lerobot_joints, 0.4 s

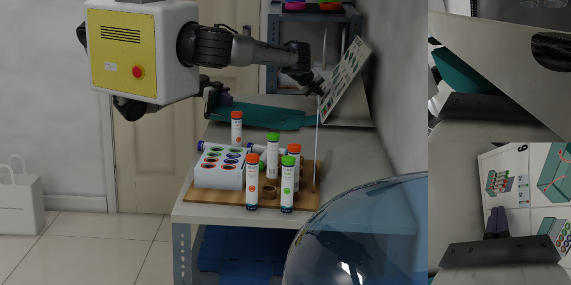R joints 78 14 -102 46 39 -47 13, 805 -192 920, 74 -22 -64, 44 -57 70, 0. L joints 30 13 -24 75 103 -86 99, 522 48 908, -23 -96 -16, 97 -23 1, 0. Torso joints 361. Base. Camera -1293 -1208 1528, 76 56 -34, 59 -81 0
{"right_j1.pos": 77.8, "right_j2.pos": 14.3, "right_j3.pos": -101.6, "right_j4.pos": 46.2, "right_j5.pos": 38.8, "right_j6.pos": -47.3, "right_j7.pos": 13.2, "right_grip.pos": 0, "left_j1.pos": 30.0, "left_j2.pos": 13.2, "left_j3.pos": -23.8, "left_j4.pos": 75.3, "left_j5.pos": 103.0, "left_j6.pos": -85.7, "left_j7.pos": 99.2, "left_grip.pos": 0, "t1.pos": 360.6, "forward.pos": 0.0, "left.pos": 0.0, "turn_left.pos": 0.0}

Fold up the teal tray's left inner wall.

{"right_j1.pos": 77.3, "right_j2.pos": 14.2, "right_j3.pos": -101.6, "right_j4.pos": 44.2, "right_j5.pos": 39.2, "right_j6.pos": -45.5, "right_j7.pos": 12.1, "right_grip.pos": 5, "left_j1.pos": 29.1, "left_j2.pos": 13.1, "left_j3.pos": -24.0, "left_j4.pos": 77.1, "left_j5.pos": 102.3, "left_j6.pos": -84.6, "left_j7.pos": 99.9, "left_grip.pos": 0, "t1.pos": 360.1, "forward.pos": 0.0, "left.pos": 0.0, "turn_left.pos": 0.0}
